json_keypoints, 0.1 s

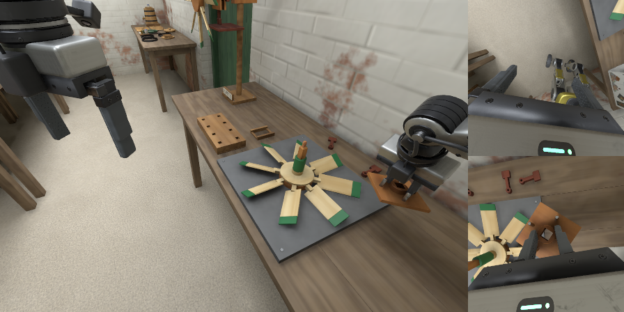R 562 -221 185, 33 -25 -91, -62 -78 -1, 35. L 278 294 376, 0 0 -100, 0 -100 0, 110. Base. Camera 121 29 538, 73 26 -63, 34 -94 0
{"right": {"points": [522.4, -190.3, 294.2, 579.0, -199.0, 185.2, 544.9, -242.1, 184.8]}, "left": {"points": [277.4, 293.4, 496.2, 277.4, 228.5, 376.2, 277.6, 358.5, 376.3]}, "base": [0.0, 0.0, 0.000]}

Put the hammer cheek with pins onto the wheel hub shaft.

{"right": {"points": [543.5, -144.0, 304.5, 594.0, -158.7, 196.1, 583.9, -176.4, 195.7]}, "left": {"points": [277.3, 293.6, 496.3, 277.3, 228.6, 376.3, 277.5, 358.6, 376.3]}}
